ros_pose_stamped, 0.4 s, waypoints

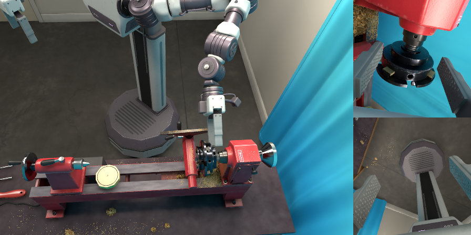R 445 9 432, 0 0 -100, 0 -100 0, 104. L 288 719 309, 62 61 -50, 35 35 87, 80. Camera 654 859 987, -44 -35 -83, -66 75 3
right_pose: {position: {x: 0.4450, y: 0.0088, z: 0.4323}, orientation: {x: -1.000, y: 0.000, z: 0.000, w: 0.000}}
right_gripper: {position: 0.1040}
left_pose: {position: {x: 0.2884, y: 0.7193, z: 0.3094}, orientation: {x: 0.331, y: 0.799, z: 0.463, w: 0.195}}
left_gripper: {position: 0.0803}

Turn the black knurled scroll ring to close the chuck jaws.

right_pose: {position: {x: 0.4458, y: 0.0096, z: 0.4320}, orientation: {x: -1.000, y: -0.001, z: 0.001, w: -0.001}}
left_pose: {position: {x: 0.3188, y: 0.7486, z: 0.2840}, orientation: {x: 0.330, y: 0.800, z: 0.462, w: 0.194}}
left_gripper: {position: 0.0584}
